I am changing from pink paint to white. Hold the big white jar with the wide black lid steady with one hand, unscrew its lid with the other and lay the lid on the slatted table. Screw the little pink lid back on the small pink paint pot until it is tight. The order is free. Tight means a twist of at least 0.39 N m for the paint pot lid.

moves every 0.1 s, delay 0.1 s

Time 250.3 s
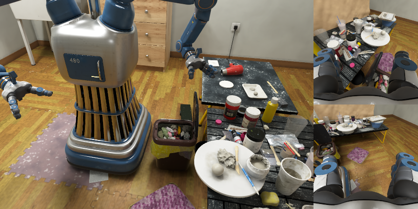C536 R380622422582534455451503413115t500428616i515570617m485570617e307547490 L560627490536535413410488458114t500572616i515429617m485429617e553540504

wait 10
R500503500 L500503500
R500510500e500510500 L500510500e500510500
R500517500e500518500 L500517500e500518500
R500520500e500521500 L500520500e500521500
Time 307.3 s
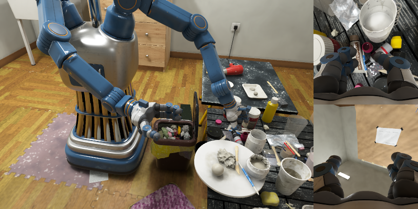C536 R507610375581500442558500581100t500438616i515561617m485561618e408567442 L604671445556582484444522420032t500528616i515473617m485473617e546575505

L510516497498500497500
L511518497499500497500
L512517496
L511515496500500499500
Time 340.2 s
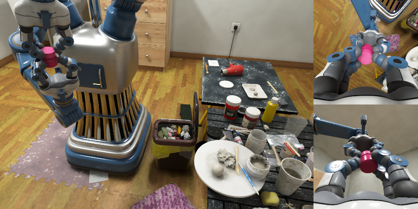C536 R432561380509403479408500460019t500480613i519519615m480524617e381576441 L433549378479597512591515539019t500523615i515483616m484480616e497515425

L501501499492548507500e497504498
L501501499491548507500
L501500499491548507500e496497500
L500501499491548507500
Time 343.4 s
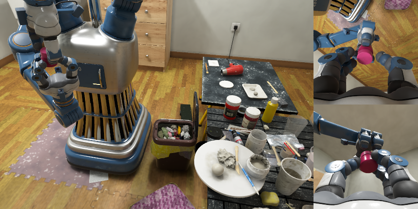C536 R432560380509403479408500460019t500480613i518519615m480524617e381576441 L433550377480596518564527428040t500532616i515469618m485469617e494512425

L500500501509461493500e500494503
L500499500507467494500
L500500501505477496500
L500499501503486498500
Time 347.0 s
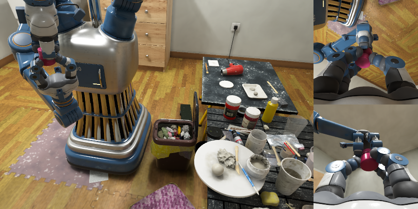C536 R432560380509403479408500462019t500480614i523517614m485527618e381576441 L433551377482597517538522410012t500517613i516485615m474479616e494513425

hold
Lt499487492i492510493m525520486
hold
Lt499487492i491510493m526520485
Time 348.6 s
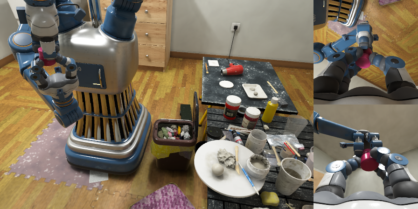C536 R432560380509403479408500461018t500481614i523517614m485527618e381576441 L434551378482597517539523411013t500518613i515486615m474479616e494513425

Li500499500m500499500
Lt500501500i500498500m502498500
Lt500502500i499498500m502497500
Lt500503500i499497500m502495501
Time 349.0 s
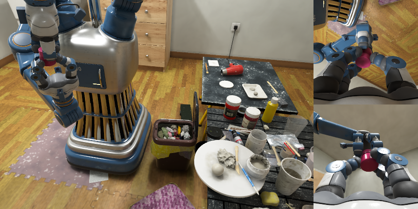C536 R432560380509403479408500461018t500481614i522517615m483525618e381576441 L434551377482597517538522410016t500520614i516484616m472479616e494513425

Lt500511501i498486501m505489501
Lt500515501i498481501m507490501
Ri495487492m504480489 Lt500514501i498480501m508493501
Lt500506501i500491501m507496501
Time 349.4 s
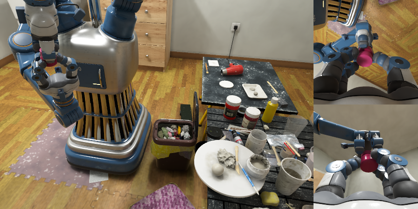C536 R432560380509403479408500460018t500481614i520518616m480524618e381576441 L433551377482597517538522410033t500529615i515475616m477471617e494513425

Lt500501501i501498501m505498500
Li501502501
L501496500m502499500
L501489498500499501500t500499500
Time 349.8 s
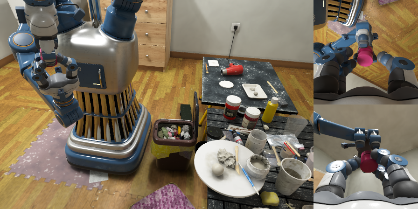C536 R432560380509403479408500460018t500481614i520518615m479524617e381576441 L433551377482597517538522410045t500535616i515466617m484468617e494513425

L501488498500490501500
L502492500502478501500
L503496501504471502500
L503498501505468503500e516496508
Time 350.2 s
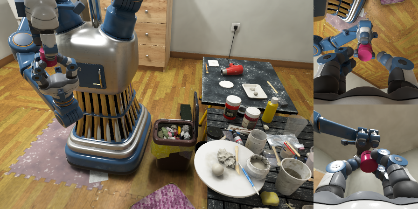C536 R432560380509403479408500460018t500481614i520518615m479523617e381576441 L434547377479597515552524418044t500534616i515467618m485467617e495510426

L502498501506467503500
L502497501507467504500
L503497502507468504500
L503498502508468504500e515496510
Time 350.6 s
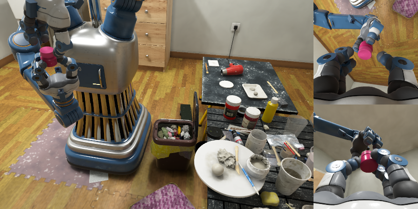C536 R432560380509403479408500460018t500481614i520518615m479523617e381576441 L435546377468594510583533455044t500534616i515467618m485467617e502507430

L502498501509468505500
L502497501510469506500
L503497501511469506500
L503498501512469506500
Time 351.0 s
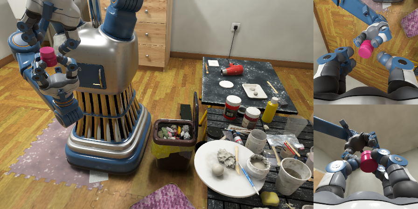C536 R432560380509403479408500460018t500481614i520518615m479523617e381576441 L436545378458591504591542503044t500534616i515467618m485467617e508505434

L502498501513470507500
L502498501513470507500e511495510
L502498501514471507500
L502497501514471508500
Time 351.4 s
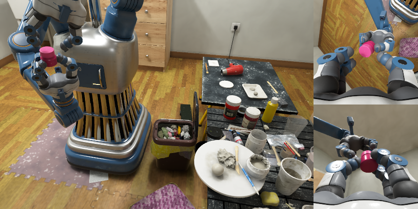C536 R432560380509403479408500460018t500481614i520518615m479523617e381576441 L437545378448586499573545551044t500534616i515467618m485467617e513502439

L502498502515472508500
L503497502516473509500
L503498501517473510500
L502498501517473510500e508496510
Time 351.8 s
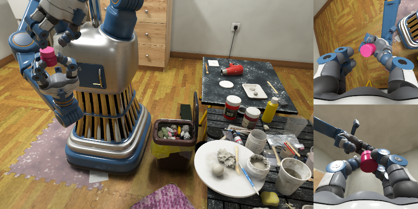C536 R432560380509403479408500460018t500481614i520518615m479523617e381576441 L438544378439579494538535585044t500534616i515467618m485467617e516498444

L502498501516476509500
L502498501515479508500
L501498501512484507500
L501499501508490504500
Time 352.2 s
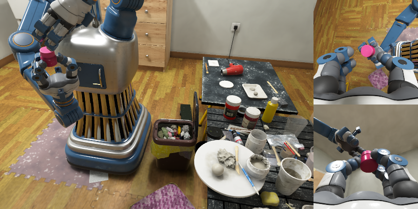C536 R432560380509403479408500460018t500481614i520518615m479523617e381576441 L439543379432573489500514599044t500534616i515467618m485467617e519496448

L501500501504495502500
hold
L500499500
hold
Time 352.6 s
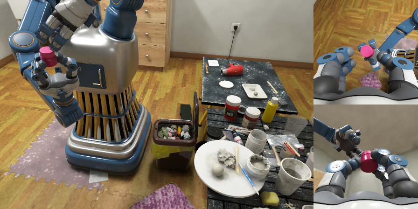C536 R432560380509403479408500460018t500481614i520518615m479523617e381576441 L439543379430571488489506599044t500534616i515467618m485467617e519495449

hold
hold
hold
hold
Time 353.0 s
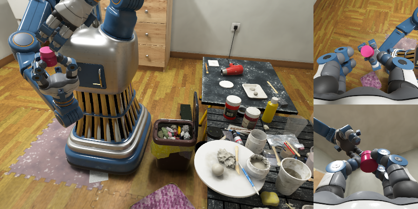C536 R432560380509403479408500460018t500481614i520518615m479523617e381576441 L439543379430571488489506599044t500534616i515467618m485467617e519495449

hold
hold
hold
hold
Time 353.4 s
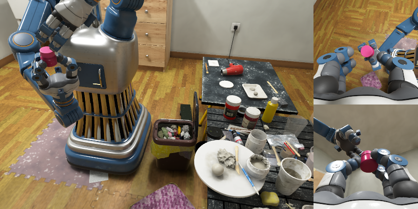C536 R432560380509403479408500460018t500481614i520518615m479523617e381576441 L439543379430571488489506599044t500534616i515467618m485467617e519495449

hold
hold
hold
hold
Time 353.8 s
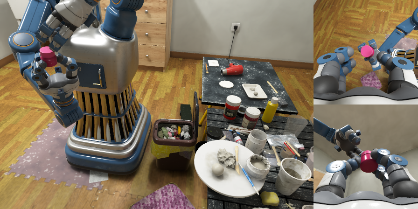C536 R432560380509403479408500460018t500481614i520518615m479523617e381576441 L439543379430571488489506599044t500534616i515467618m485467617e519495449

hold
hold
hold
L497502500t500499500i500501500m500501500
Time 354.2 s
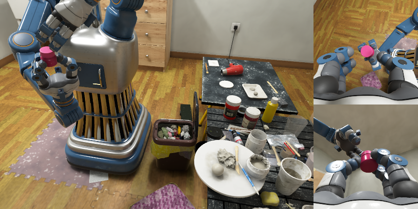C536 R432560380509403479408500460018t500481614i520518615m479523617e381576441 L439543379430571488489506599044t500534616i515467618m485467617e519495449

L494505500
L491509500
L488512499
L488512499501500500500
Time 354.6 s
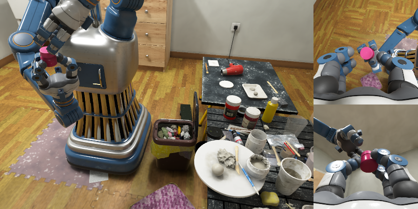C536 R432560380509403479408500460018t500481614i520518615m479523617e381576441 L437545379430571488489506599043t500533616i515468618m485468617e518496448

L490510500
L494506499
L496503500
hold
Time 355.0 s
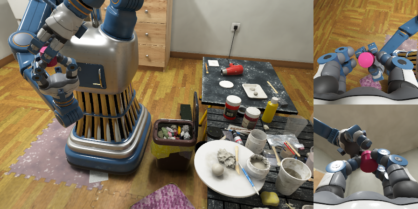C536 R432560380509403479408500460018t500481614i520518615m479523617e381576441 L432549378430571489489505599042t500533616i515468618m485468617e516498445

hold
L500500500t500497500i500503500m500503500
Lt500492500i500509500m500508500
Lt500488500i500513500m500512500
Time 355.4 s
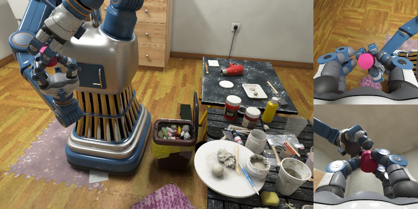C536 R432560380509403479408500460018t500481614i520518615m479523617e381576441 L432550378430571489489505599042t500533616i515469618m485469617e516498444

Lt500494499i500504499m500504499
Lt500491496i500508496m500508497
Lt500501500i500505500m500501500
Lt500492497i500506498m500507498
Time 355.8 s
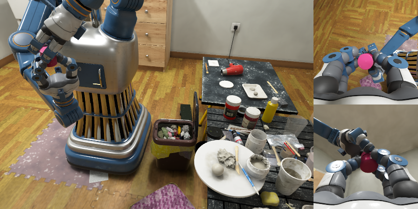C536 R432560380509403479408500460018t500481614i520518615m479523617e381576441 L432550378430571489489505599026t500525616i515477617m485475617e516498444

Lt500485493i500511495m501514494
Lt500479487i500515491m501519490
Lt500481488i500512493
Ri496486492m508482491 Lt500483490m503520490
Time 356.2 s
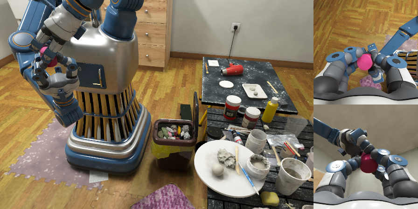C536 R432560380509403479408500460017t500481614i520518615m478523617e381575441 L432550378430571489489505599017t500521614i515488613m483475618e516498444

Lt500486492i500502500m506521490
Ri495491495m509482491 Lt500488493i500499501
Li500498502m508520490
Lt500489494i500498502m508519491
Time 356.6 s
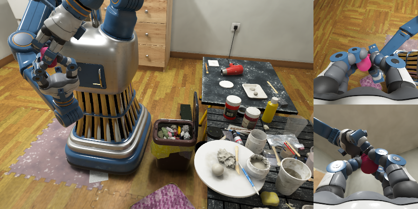C536 R432560380510403479408500460013t500482613i521513613m476523616e381575441 L432550378430571488489506599012t500519614i515494610m480475618e516498444

Lt500490494i500498501
Li500498501m508518491
Lt500491495i500498501m508517492
Li500498501
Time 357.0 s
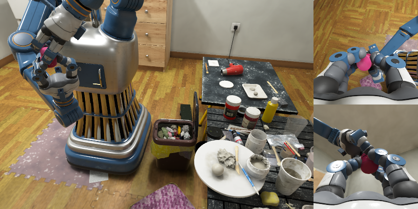C536 R432560380509403479408500460013t500482613i521513613m476523616e381575441 L432550378430571488489506599014t500520614i515492611m481475618e516498444

hold
Rt500514491i498494497m506482492
Rt500504497i498504501m506491496
Rt500488502i498517504m506505500
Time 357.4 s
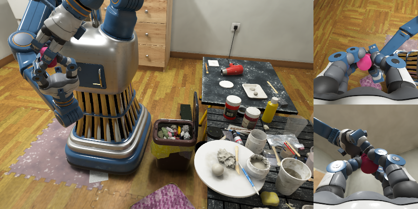C536 R432560380509403479408500460013t500482613i521512613m476523616e381575441 L432550378430571488489506599015t500520615i515490612m482475618e516498444

Rt500481503i497522505m506513501
Rt500480502i497523504m506515500
Rt500487501i494517502m504514500
Rt500494500i496509500m505506500
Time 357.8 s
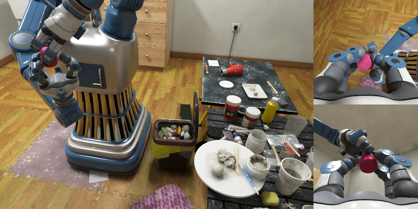C536 R432560380509403479408500460040t500468616i519529617m481531617e381576441 L432550378430571489489505599015t500520615i515490612m483475618e516498444

Ri497503500
Rm502499500 L500497500t499491495m508517491
L501492499
L504485499
